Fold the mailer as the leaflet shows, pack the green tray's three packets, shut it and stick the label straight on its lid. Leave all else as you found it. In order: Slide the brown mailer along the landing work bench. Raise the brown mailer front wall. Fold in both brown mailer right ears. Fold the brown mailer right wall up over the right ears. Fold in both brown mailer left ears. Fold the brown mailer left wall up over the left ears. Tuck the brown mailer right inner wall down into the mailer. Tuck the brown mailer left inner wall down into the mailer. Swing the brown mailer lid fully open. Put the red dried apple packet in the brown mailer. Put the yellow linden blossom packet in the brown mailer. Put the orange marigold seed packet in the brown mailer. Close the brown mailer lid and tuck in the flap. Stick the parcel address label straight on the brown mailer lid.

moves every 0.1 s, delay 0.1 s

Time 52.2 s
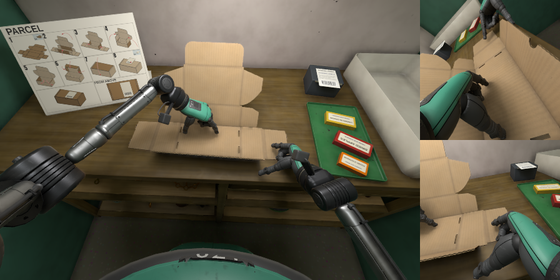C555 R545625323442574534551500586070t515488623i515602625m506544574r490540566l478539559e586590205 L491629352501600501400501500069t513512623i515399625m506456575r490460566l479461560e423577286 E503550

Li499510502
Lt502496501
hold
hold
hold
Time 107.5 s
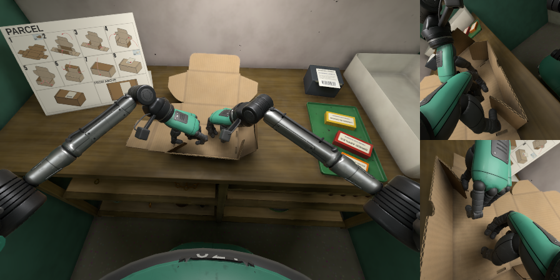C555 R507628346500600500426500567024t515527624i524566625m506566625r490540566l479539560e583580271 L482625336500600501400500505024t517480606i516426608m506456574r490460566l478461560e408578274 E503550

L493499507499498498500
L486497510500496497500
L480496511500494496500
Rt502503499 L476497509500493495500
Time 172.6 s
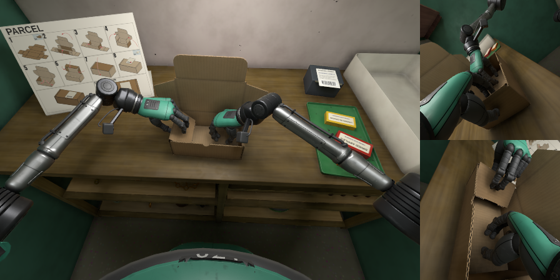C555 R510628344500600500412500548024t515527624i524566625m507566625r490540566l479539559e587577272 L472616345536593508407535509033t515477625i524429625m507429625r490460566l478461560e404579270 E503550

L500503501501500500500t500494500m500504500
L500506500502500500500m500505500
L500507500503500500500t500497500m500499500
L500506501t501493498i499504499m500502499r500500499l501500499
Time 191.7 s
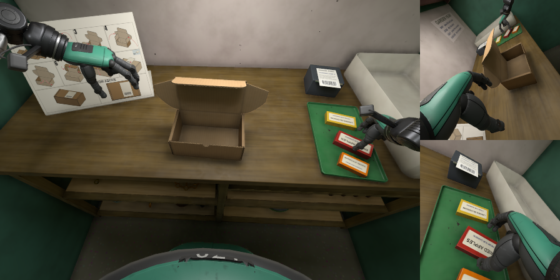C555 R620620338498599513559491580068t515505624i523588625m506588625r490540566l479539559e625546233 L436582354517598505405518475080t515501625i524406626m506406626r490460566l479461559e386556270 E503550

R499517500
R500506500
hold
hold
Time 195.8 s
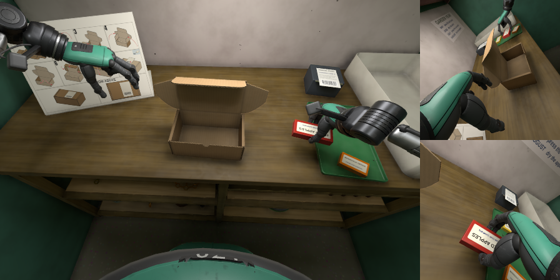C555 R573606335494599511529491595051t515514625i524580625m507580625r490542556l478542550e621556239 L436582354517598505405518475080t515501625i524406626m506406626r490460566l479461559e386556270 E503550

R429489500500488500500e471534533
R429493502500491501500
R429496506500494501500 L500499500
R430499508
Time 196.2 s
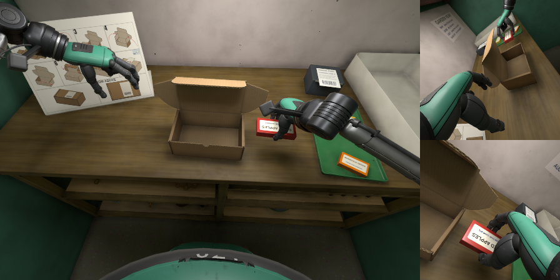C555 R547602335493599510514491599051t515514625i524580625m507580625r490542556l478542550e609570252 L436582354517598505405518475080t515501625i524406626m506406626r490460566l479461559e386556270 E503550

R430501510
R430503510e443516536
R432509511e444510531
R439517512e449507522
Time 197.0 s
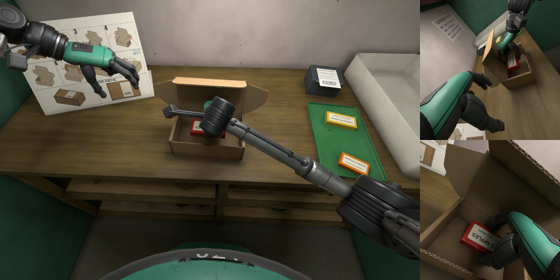C555 R498615344492599510511491599051t515514625i524580625m507580625r490542556l478542550e573583272 L436582354517598505405518475080t515501625i524406626m506406626r490460566l479461559e387556270 E503550

R503525500
R501516499
R500507500
hold
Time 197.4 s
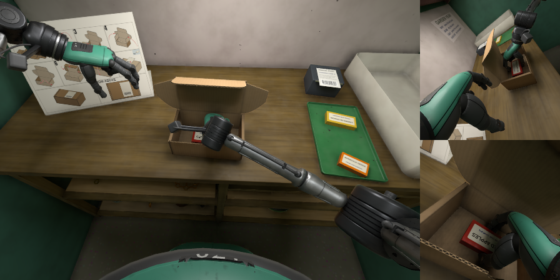C555 R498626344492599510511491599051t515514625i524580625m507580625r490542556l478542550e572586269 L436582354517598505405518475080t515501625i524406626m506406626r490460566l479461559e386556270 E503550

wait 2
Rt500506499i500497500m500497499
Rt500501500i500499500m500499500
Rt500499500i500501500m500501500
Rt500499500i500502500m500502500
Rt500498500i500503500m500503500
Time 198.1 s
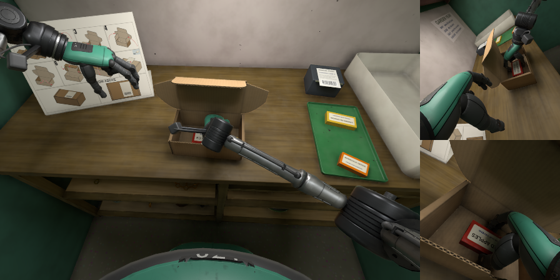C555 R498627344492599510511491599053t515513625i524581625m507581625r490542556l478542550e572586269 L436582354517598505405518475080t515501625i524406626m506406626r490460566l479461559e386556270 E503550

Rt500498500i500503500m500503500
Rt500493500i500506500m500506500r500500503l501498503
Rt500494500r500499504l500499503
Ri500503500r500498507l501498506
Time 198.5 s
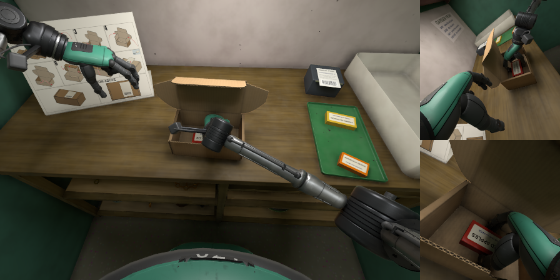C555 R498627344491599510511491599061t515509625i524585625m507585625r490542556l478541551e572586269 L436582354517598505405518475080t515501625i524406626m506406626r490460566l479461559e386556270 E503550

Rt500499500r500499505l500499504
Rr500500504
Rr500500502l500500502
R500492500r500500502
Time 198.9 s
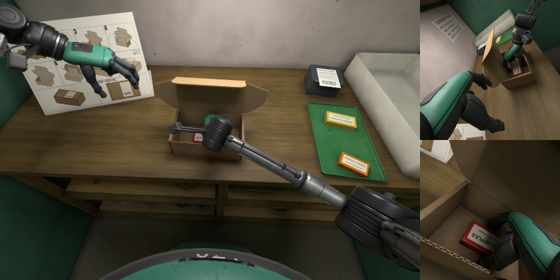C555 R498627344491599510511491599068t515505625i524588625m507588625r490540563l478540556e572586269 L436582354517598505405518475080t515501625i524406626m506406626r490460566l479461559e386556270 E503550

R500477500r500500502l501500502
R502458498r500500502e505490510
R505443494e507487513
R521448491l500500501
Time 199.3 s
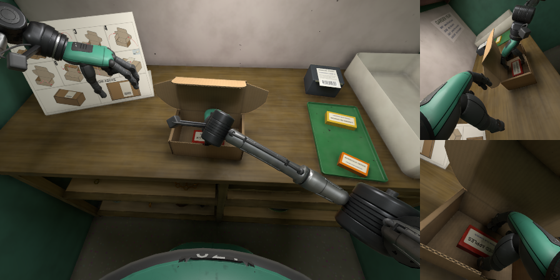C555 R499618344491599510511491599068t515505625i524588625m507588625r490541565l479539559e573584270 L436582354517598505405518475080t515501625i524406626m506406626r490460566l479461559e386556270 E503550

R546469489
R565488488
R572495488e560485468
R572497489e559478464
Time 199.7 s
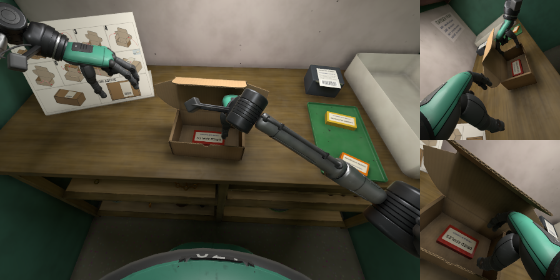C555 R514604340491599510511491599068t515505625i524588625m507588625r490540566l479539560e587581267 L436582354517598505405518475080t515501625i524406626m506406626r490460566l479461559e387556270 E503550

R572497490e556471462
R571497493499501499500e550466461
R571497498500503499500e543461464
R571497504500504499500
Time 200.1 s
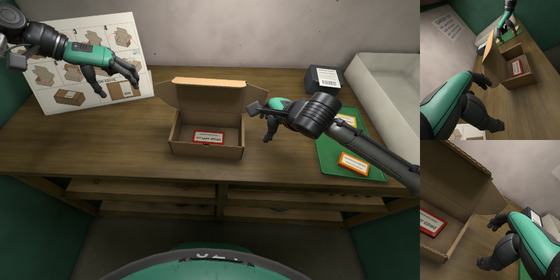C555 R543602336492599510511491599068t515505625i524588625m507588625r490540566l479539560e610569252 L436582354517598505405518475080t515501625i524406626m506406626r490460566l479461559e386556270 E503550

R571498507500505499500
R571499512500506499500
R569500517500506499500
R567501524500506498500
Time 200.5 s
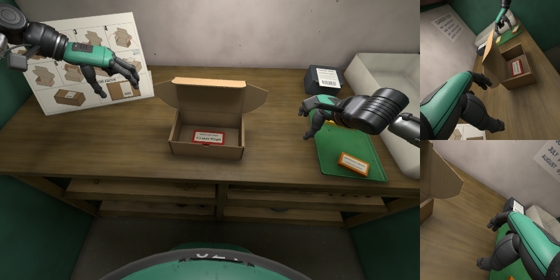C555 R573602338493599511517491598068t515505625i524588625m507588625r490540566l479539560e622553240 L436582354517598505405518475080t515501625i524406626m506406626r490460566l479461559e386556270 E503550

R564502531500506498500
R562504535500507498500
R559505538500507499500
R555511538500507499500
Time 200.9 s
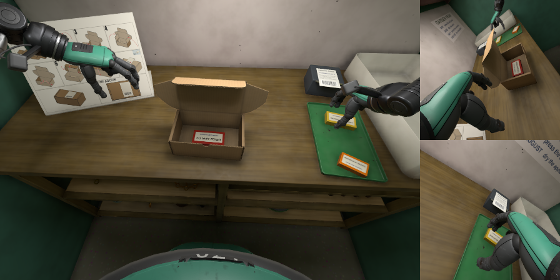C555 R600602350496599511526491596068t515505625i524588625m507588625r490540566l479539560e623551240 L436582354517598505405518475080t515501625i524406626m506406626r490460566l479461559e386556270 E503550

R550520536500506498500
R537530527501504498500
R518536514
R504531504500501499500
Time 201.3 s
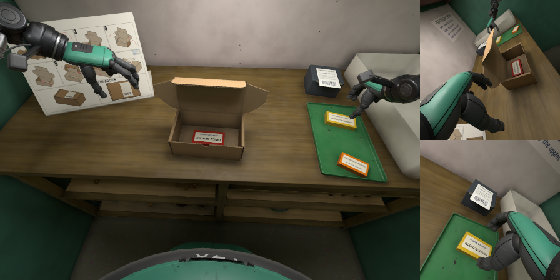C555 R620609364498599511533491594068t515506625i524588625m507588625r490540566l479539560e617558251 L436582354517598505405518475080t515501625i524406626m506406626r490460566l479461559e386556270 E503550

R498517500
hold
hold
hold
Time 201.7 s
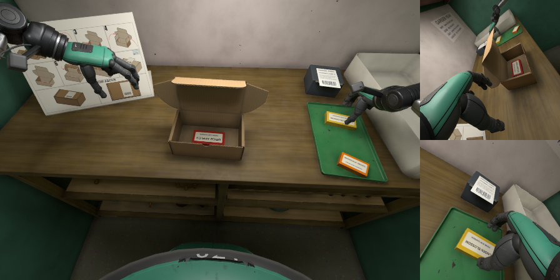C555 R621617365499599511534490594068t515506625i524588625m507588625r490540566l479539560e614562252 L436582354517598505405518475080t515501625i524406626m506406626r490460566l479461559e386556270 E503550

hold
R498508499500499500500t500502500i500498500m500498500
R497516499t500503500e499502500
R497523499500499500500t500501500
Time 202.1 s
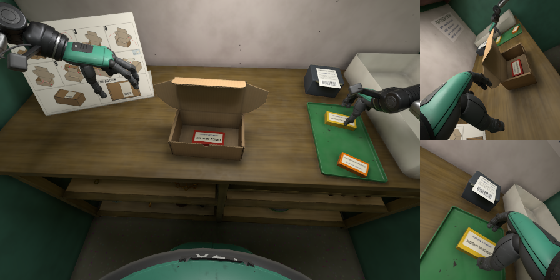C555 R621620364499599511533490594066t515506625i524587625m507588625r490540566l479539560e614562252 L436582354517598505405518475080t515501625i524406626m506406626r490460566l479461559e386556270 E503550

R499522500t500503500i500498500m500498500
R499516500t500499500i500501500m499500500
R500506500i500501500
Rt500499500i500501500m500501500
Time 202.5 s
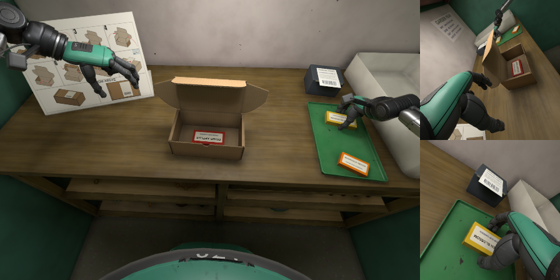C555 R620626364499599511533490594063t515508625i524586625m506586625r490540566l479539560e613564253 L436582354517598505405518475080t515501625i524406626m506406626r490460566l479461559e386556270 E503550

hold
Rt500502500i500497500m500497500
Rt500508500i500492500m500491500
Rt500501500i500499500m500499500
Rt500506500i500498500m500498500r500500499l500500499
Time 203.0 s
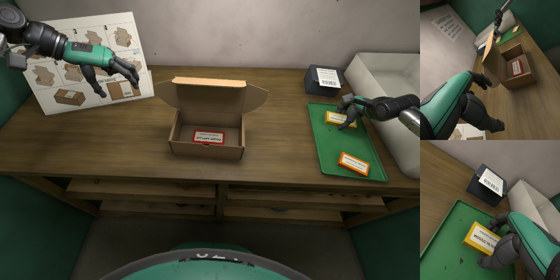C555 R621626364499599511533490594060t515508625i524584625m506583626r490540566l479539560e613564253 L436582354517598505405518475080t515501625i524406626m506406626r490460566l479461559e386556270 E503550

Rt500511499i500496500m500496499r500500497l500500497
Rt501513499i500493500m500494499l501500497
Rt501512499i500494500m500494499r500500497
Rt500511499i499494499m500494499r500500497l501501498
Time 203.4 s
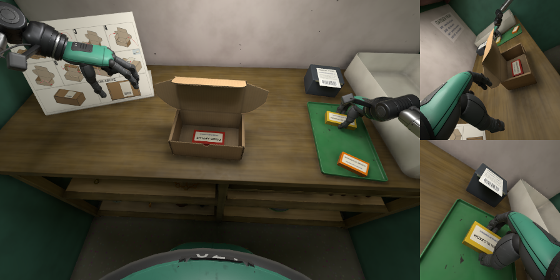C555 R621626364499599511533490594050t515515624i524580626m506580625r490540563l479539557e613564253 L436582354517598505405518475080t515501625i524406626m506406626r490460566l479461559e386556270 E503550

Rt500511499i499494499m500494499l500500498
Rt500512499i499494499m500494499r500500497l500500498
Rr500500497l500500498
hold
Rr500501497l500501498
hold
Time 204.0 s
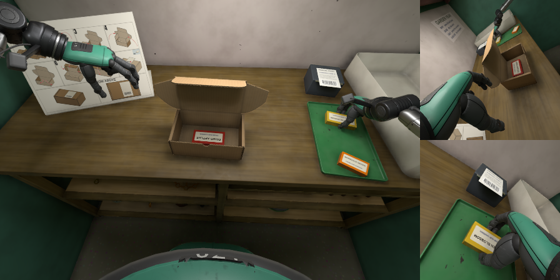C555 R621626364499599511533490594049t515515625i523579625m506579625r490541558l479540553e613564253 L436582354517598505405518475080t515501625i524406626m506406626r490460566l479461559e386556270 E503550

hold
R500496500r499501499l500501499
R500489500
R501480500
R500476500t501512498r500501499l500500499
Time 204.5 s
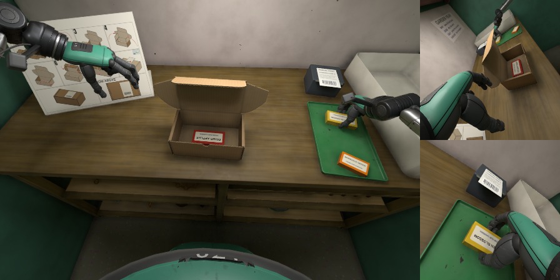C555 R620625364499599510533491594049t515515625i523579625m506579625r490542557l478542552e613563253 L436582353517598505405518475080t515501625i524406626m506406626r490460566l479461559e386556270 E503550

R500478500
R500483500
R500491500
hold
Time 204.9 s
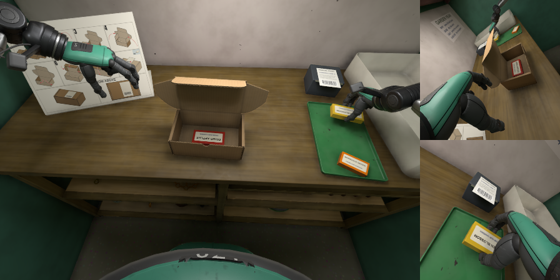C555 R621617364499599511533490594049t515515624i523579625m506579625r490542556l478542551e615560252 L436582354517598505405518475080t515501625i524406626m506406626r490460566l479461559e386556270 E503550

hold
R488495491500499500500
R474489481500497500500
R459483471500495500500
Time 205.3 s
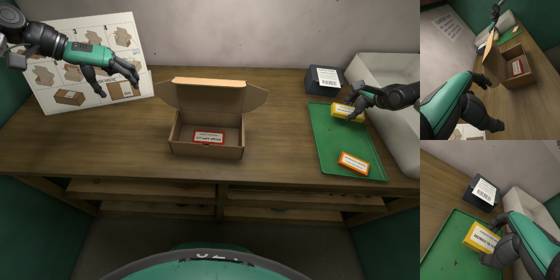C555 R619615363499599511532490594049t515515624i523579625m506579625r490543556l478542551e616560250 L436582353517598505405518475080t515501625i524406626m506406626r490460566l479461559e386556269 E503550

R449479465500494500500
R443478462500494500500
R441479462500494500500
R438482466499494501500
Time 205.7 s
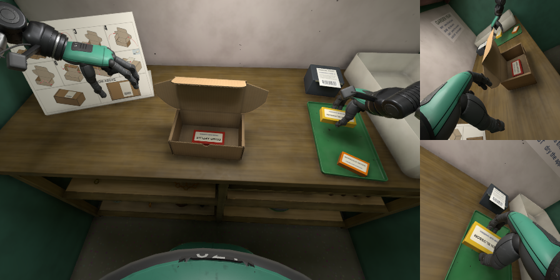C555 R600607350499599511525489596049t515515624i523579625m506579625r490543556l478542551e622553241 L436582354517598505405518475080t515501625i524406626m506406626r490460566l479461559e386556270 E503550

R434486472499494501500e499502501
R431490479499494501500
R429494485500494500500
R428498490500495500500
